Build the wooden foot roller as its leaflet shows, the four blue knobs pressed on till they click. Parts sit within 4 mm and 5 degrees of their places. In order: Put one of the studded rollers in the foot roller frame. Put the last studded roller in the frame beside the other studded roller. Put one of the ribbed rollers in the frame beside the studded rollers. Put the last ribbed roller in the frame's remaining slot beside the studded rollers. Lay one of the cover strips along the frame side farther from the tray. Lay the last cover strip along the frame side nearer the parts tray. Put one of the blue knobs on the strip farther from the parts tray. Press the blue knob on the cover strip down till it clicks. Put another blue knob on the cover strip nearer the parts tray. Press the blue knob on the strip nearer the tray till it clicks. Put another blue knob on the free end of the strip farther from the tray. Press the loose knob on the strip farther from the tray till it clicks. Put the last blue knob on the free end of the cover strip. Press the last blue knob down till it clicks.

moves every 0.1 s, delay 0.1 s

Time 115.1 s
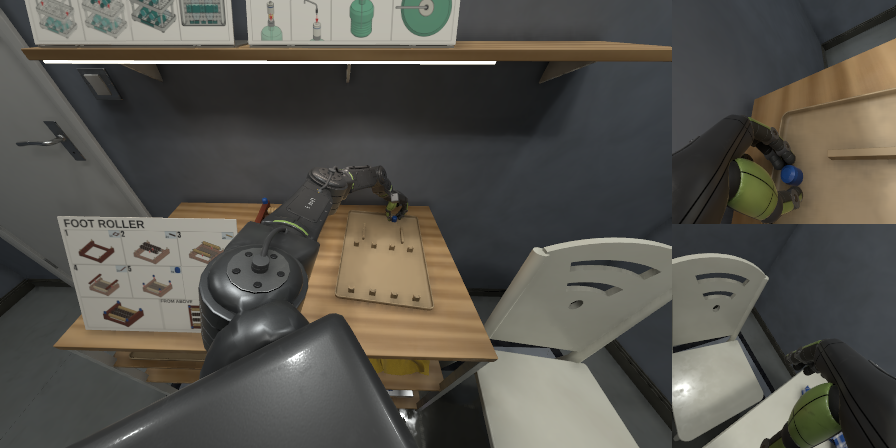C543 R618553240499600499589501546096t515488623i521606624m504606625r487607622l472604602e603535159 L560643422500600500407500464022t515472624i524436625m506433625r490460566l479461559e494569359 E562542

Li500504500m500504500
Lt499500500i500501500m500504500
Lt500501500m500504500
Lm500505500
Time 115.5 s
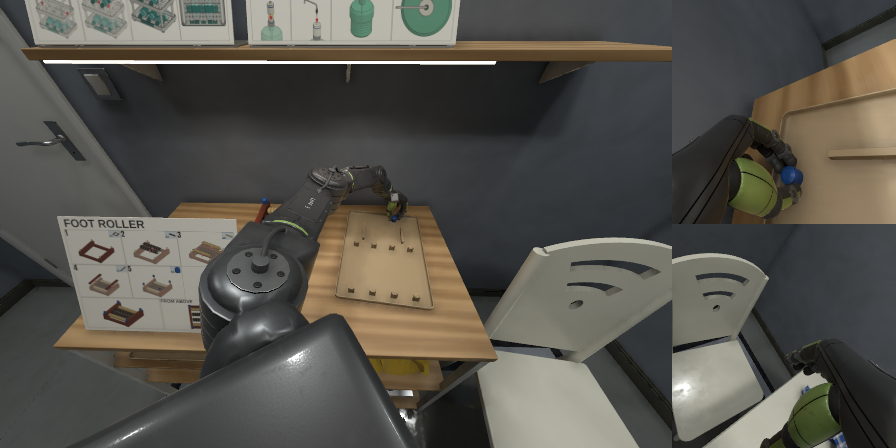C543 R618553240499600499589501546096t515488623i521606624m504606625r487607622l472604602e603535159 L560643422500600500407500464018t515470625i524438626m506438625r490460566l479461559e494569359 E562542

Lt501494498i499503499m500500499
Lt501488497i499505499m500501499r500500498l500500498
Lt501488497r500500497l501500497
Lt501490498m500504499r500500497
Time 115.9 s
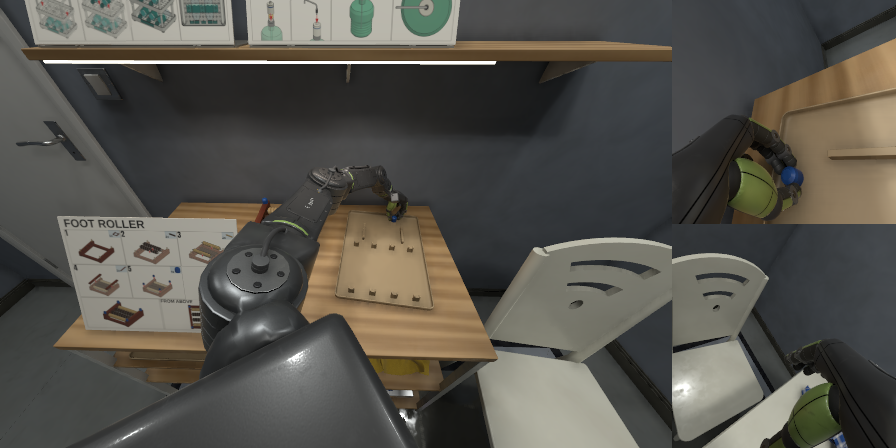C543 R618553240499600499589501546096t515488623i521606624m504606625r487607622l472604602e603535159 L560643422500600500407500464015t515468624i524438626m506438625r490460565l479461558e494569359 E562542

L500491498501501500500t501492498i499506498m500504498r500500497l501499498
L500479498501502500500r500500497l500500498
L496466497500506500500r500500497l500500498
L488458493500513500500e481478506
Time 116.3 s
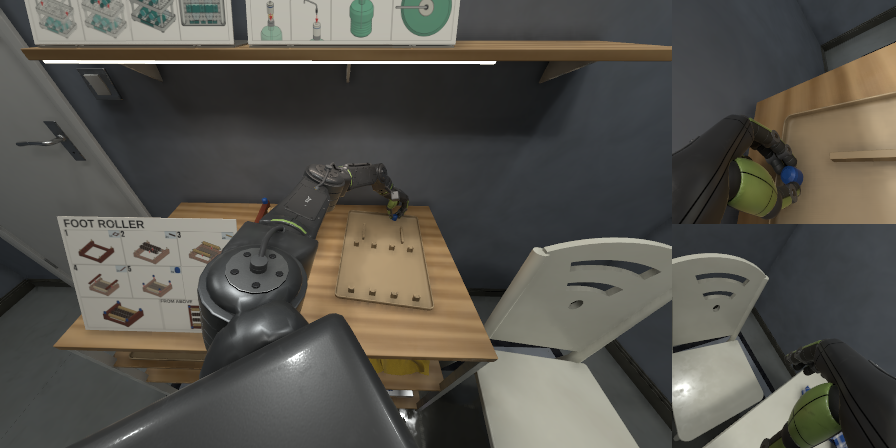C543 R618553240499600499589501546096t515488623i521606624m504606625r487607622l472604602e603535159 L559637422500600500406500466015t515468624i524439625m506439625r490460561l479460555e490565361 E562542

L476461486500517500500t501491498r500499497l500499498e468478506
L462475479500519500500e454484502
L453487475499519500500t501489497i499506498m500504499l500499498
L450493474499519500500t501488496m500504498r499499498l500499498
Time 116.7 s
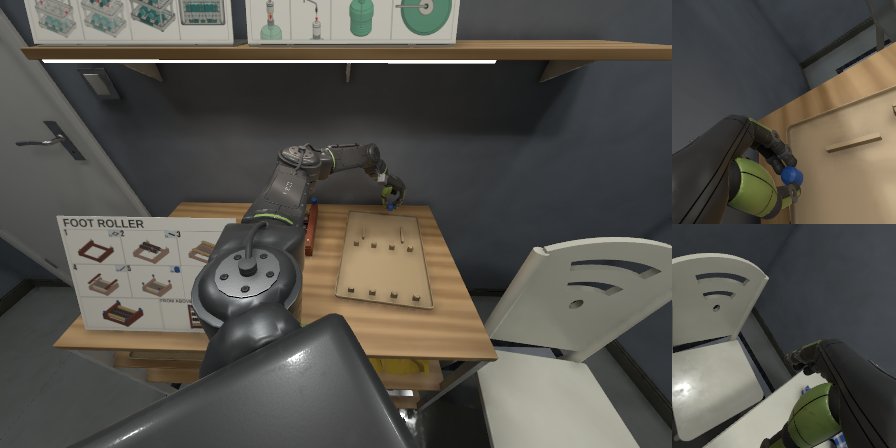C543 R618553240499600499589501546096t515488623i521606624m504606625r487607622l472604602e603534159 L547624416500600501400500491015t515468624i524439625m506439625r490459558l479459553e471557362 E562542

L450497473499519500500t501487496i499507498m500505498
L451497473500519500500r500499499
L451498473500519500500r500498499
L450498473499519500500t502488497
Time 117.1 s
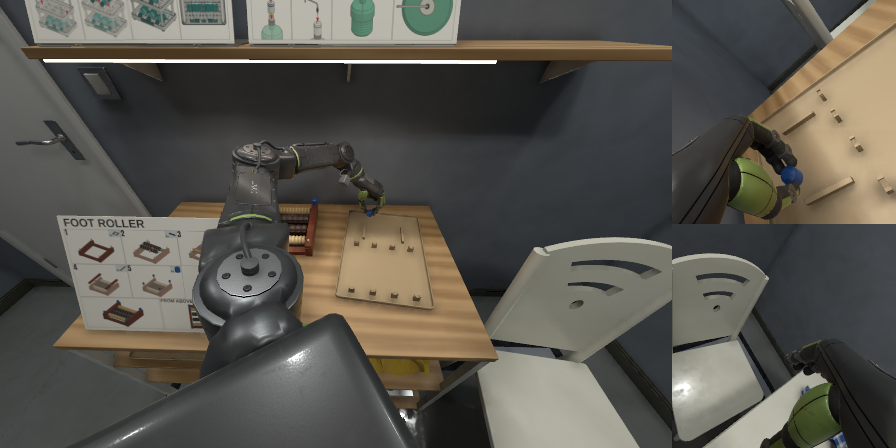C543 R619553240499600499589501546096t515488623i521606624m504606625r487607622l472604602e603534159 L526622405501600501402500519014t514468624i524439625m506439625r490458556l478458551e453555358 E562542

L450498474499519500500
L450498474499519501500
L450498473499519501500
L450498473500519500500
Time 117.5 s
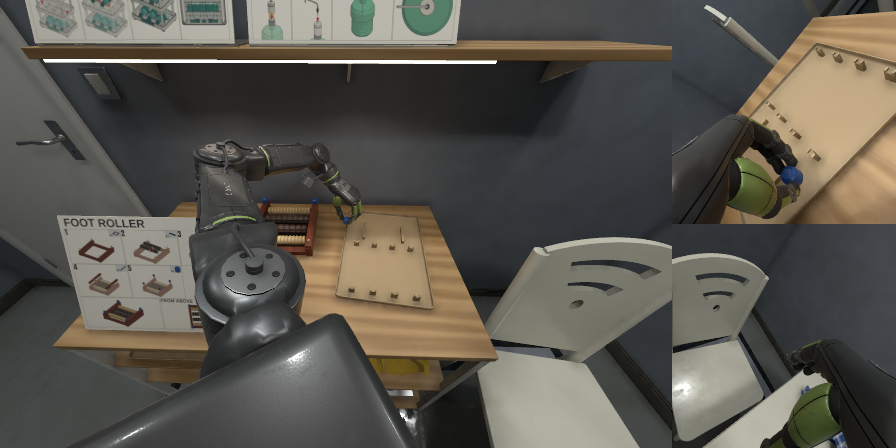C543 R619553240499600499589501546096t515488623i521606624m504606625r487607622l472604602e603534159 L505622394500600500411500545014t514468624i524439625m506439625r490457556l478458551e439552351 E562542

L452498474500518500500e474495484
L454498476499518501500e478497484
L461498480499515501500e483498487
L471499485499511501500
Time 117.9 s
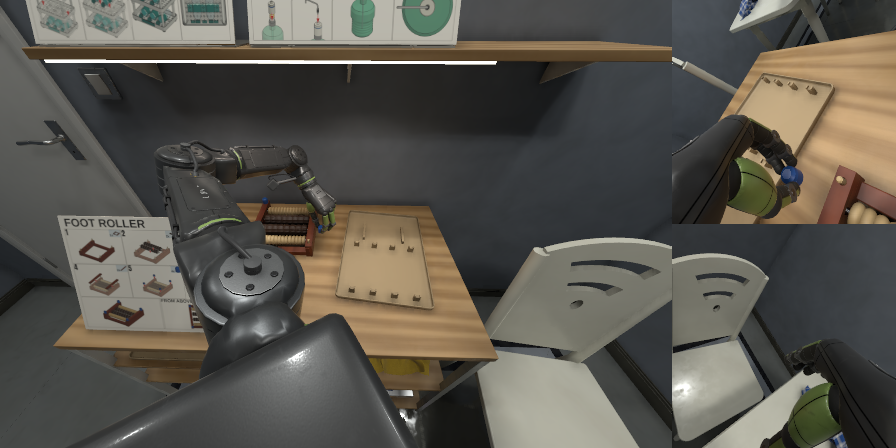C543 R619553241499600499589501546096t515488623i521606624m504606625r487607622l472604602e603535159 L485621384500600500426500567014t514468624i524439626m506439625r490457556l478458551e429550344 E562542

L483499490500507500500t502490497i498506498m500504499
Lt502492498m500503499
hold
L500499499499500501500i499506498
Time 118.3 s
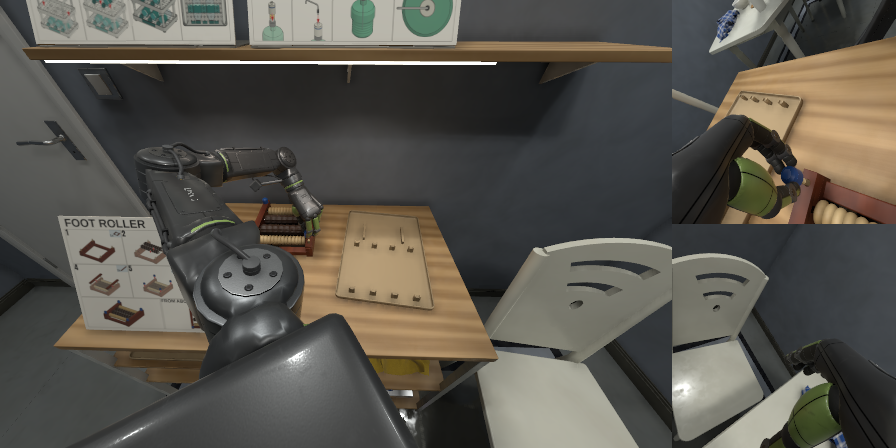C543 R619553241499600499589501546096t515488623i521606624m504606625r487607622l472604602e603535159 L479621381501600500432500573015t515468624i523439626m507439625r490457556l478458551e427550342 E562542

L500499499
hold
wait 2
L501499500
hold
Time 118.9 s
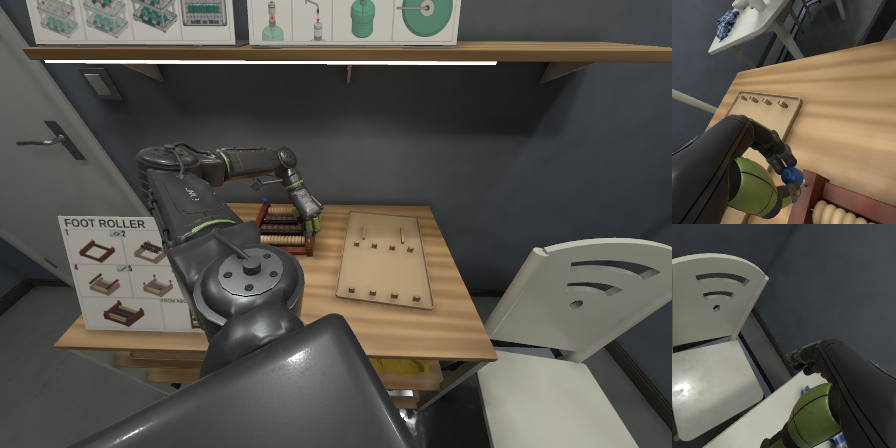C543 R619553240499600499589501546096t515488623i521606624m504606625r487607622l472604602e603535159 L479622381500600499432500573015t515468625i524439625m507439625r490457556l478458551e428550343 E562542

hold
hold
L501505499
L501511499
